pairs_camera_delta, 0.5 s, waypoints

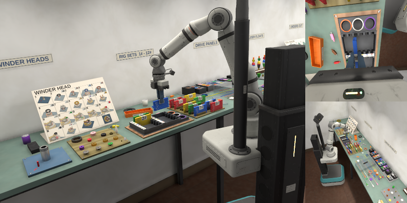R 46 -5 1359, 9 95 29, 56 19 -80, 9. Base. Camera 509, -8 -95 -28

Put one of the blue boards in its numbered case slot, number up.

position x=-85 y=+44 z=-52 rotation rx=-0.1 ry=+0.0 rz=+0.3 grip=-9
